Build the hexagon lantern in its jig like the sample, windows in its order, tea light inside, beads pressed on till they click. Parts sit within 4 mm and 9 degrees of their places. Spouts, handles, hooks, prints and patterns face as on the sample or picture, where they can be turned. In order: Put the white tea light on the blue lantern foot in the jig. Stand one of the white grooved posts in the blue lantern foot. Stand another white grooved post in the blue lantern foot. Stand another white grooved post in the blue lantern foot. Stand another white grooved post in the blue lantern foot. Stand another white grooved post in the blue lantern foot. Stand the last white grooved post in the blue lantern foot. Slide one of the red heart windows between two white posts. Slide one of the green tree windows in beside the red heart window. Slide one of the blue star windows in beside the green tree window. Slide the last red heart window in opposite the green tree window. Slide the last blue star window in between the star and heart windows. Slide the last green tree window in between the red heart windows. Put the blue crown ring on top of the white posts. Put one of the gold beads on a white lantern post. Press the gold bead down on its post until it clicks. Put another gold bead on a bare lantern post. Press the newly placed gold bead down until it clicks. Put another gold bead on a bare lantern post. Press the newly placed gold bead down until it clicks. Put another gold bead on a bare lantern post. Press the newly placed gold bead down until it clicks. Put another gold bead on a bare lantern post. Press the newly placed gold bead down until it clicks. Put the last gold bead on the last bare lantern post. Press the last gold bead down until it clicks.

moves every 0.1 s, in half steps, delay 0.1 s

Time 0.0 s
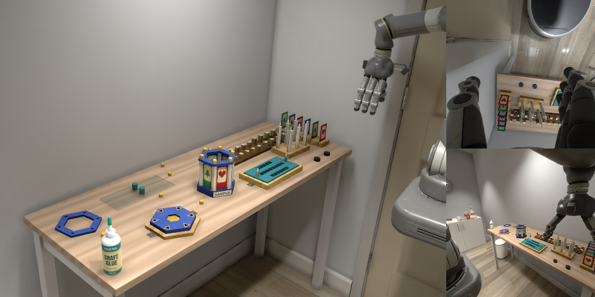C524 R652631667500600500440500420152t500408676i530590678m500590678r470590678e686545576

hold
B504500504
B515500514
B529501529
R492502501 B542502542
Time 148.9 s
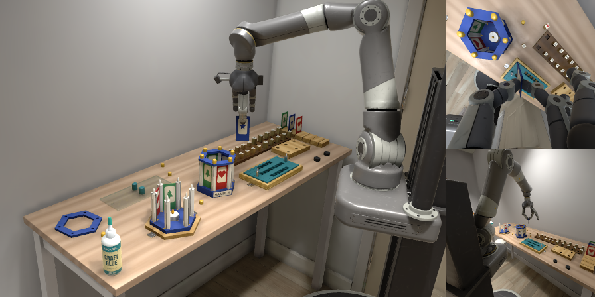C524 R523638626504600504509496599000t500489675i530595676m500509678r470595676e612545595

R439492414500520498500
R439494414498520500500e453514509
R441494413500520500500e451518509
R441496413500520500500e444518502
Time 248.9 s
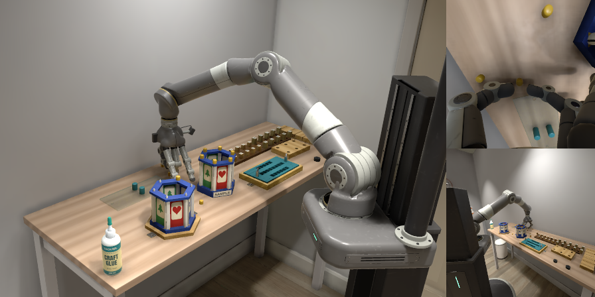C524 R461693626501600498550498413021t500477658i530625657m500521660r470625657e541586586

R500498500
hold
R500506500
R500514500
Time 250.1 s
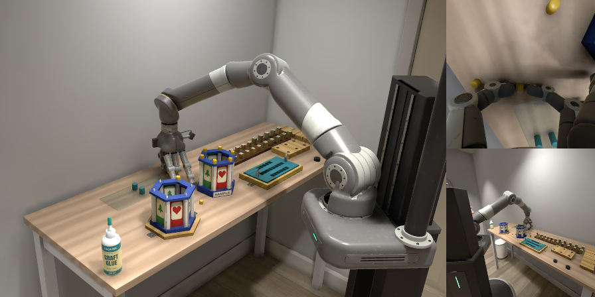C524 R460697626501600499550498413014t500480658i530625657m500518660r470625657e540587587

Rt500504500m500495500
Rt500503500m500495500
Rt500499500m500498499
Rt500501498i500496503m500495497r500498502
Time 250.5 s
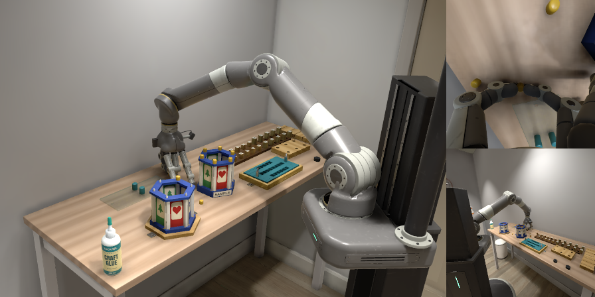C524 R460697626501600499550498413009t500483658i530625657m500515661r470625657e540587587

Rt500504496i500494505m500491494r500494505
Rt500506496i500492506m500490494r500491508
Rt500507496i500492506m500490495r500492507
Rt500506497i500492506r500492506
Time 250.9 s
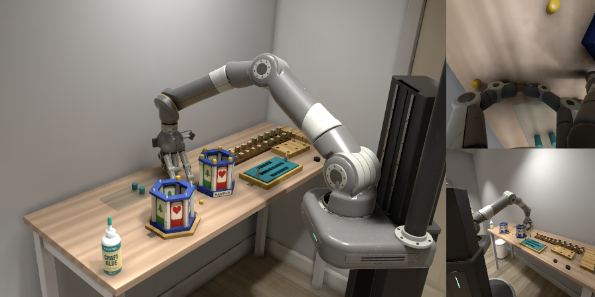C524 R460697626501600499550498413006t500483657i530618662m500513659r470618663e540587587

Ri500492505r500492506
Rt500506497i500492505
R500502500t500508496i500492505m500488494
R500498500t500513492i500495503m500480488r500499500
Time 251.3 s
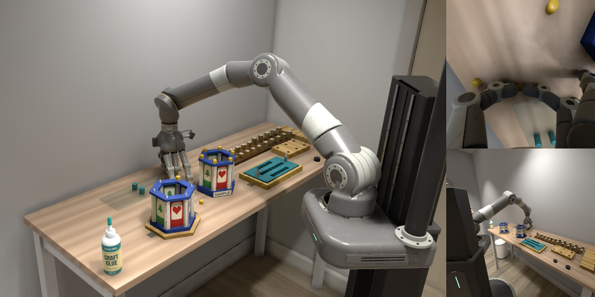C524 R460696626501600498550498413006t500483657i530609668m500513659r470611669e540587587

R500488500t500517490i500495503m500476484r500499501
R500460500502500502500t500518489i500494504m500474483r500499501
R500432496i500495503
R497410488i500494503r500501499
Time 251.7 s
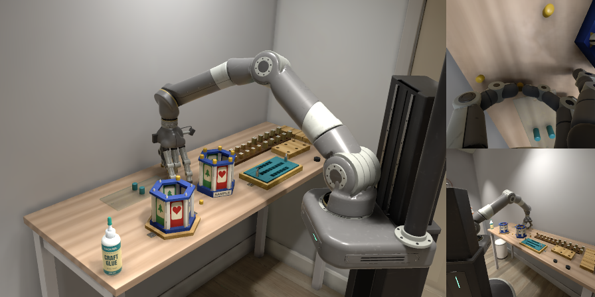C524 R460690626500600499550499413005t500484658i530603672m500513660r470608671e541585586

R494402479498500500500i500493504m500473482
R494404462r500499500
R499412446r500497502
R507428427496500498500i500498501r500495503
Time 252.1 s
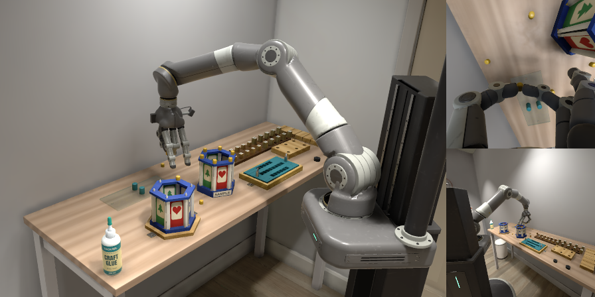C524 R460667618500600498550499413005t500484658i530596676m500512660r470607671e546572578

R513442414
R523456409
R531464404498500500500
R537470406
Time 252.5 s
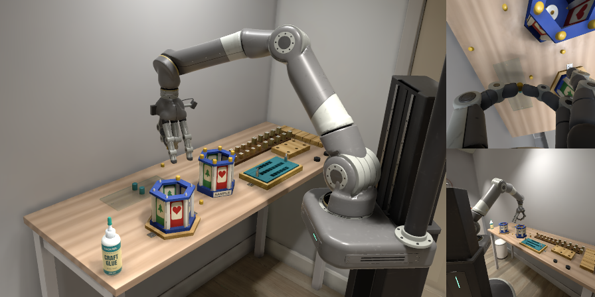C524 R463658601500600497550498413005t500484658i530595676m500512660r470603673e551563570

R541474407
R543476407r500498501
R547478407e547460447
R547480407
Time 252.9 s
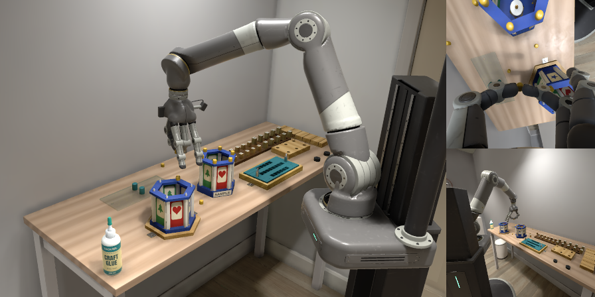C524 R472652580499600497550498413005t500484658i530595676m500512660r470602674e561551557

R545486407500500498500
R541496405
R535510410502500498500
R525532427
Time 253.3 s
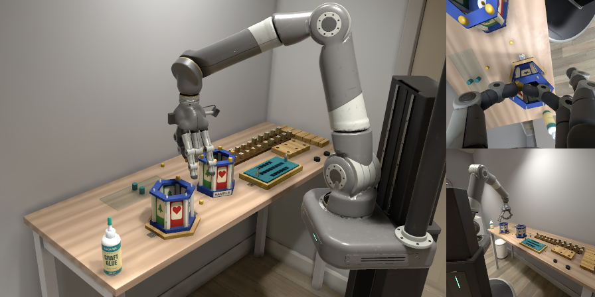C524 R482650559500600498550498413005t500484658i530595676m500512660r470601674e571544543

R515550448
R505552473500500500500
R501542490
R500522498
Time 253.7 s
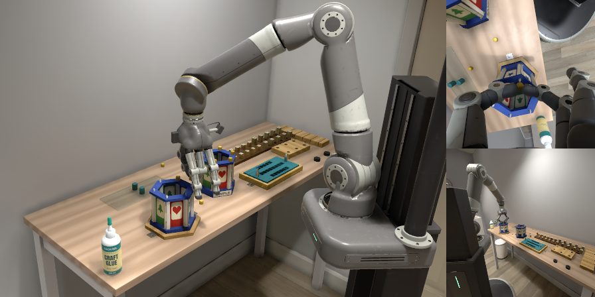C524 R485660550500600499550499413005t500484658i530595676m500512660r470601674e571543540

hold
hold
R500500500
hold
R502504500500500498500
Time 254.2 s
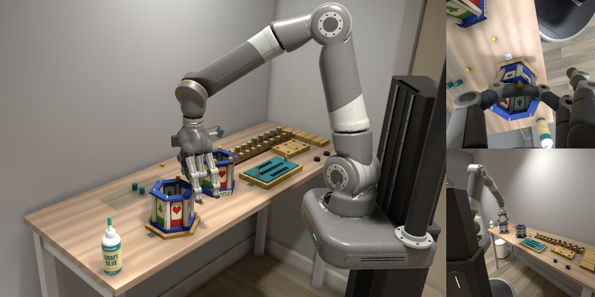C524 R485662550500600499550499413005t500484658i530595676m500512660r470601674e570543541

R502508502
R500512502
R500512502502500500500
R500510500
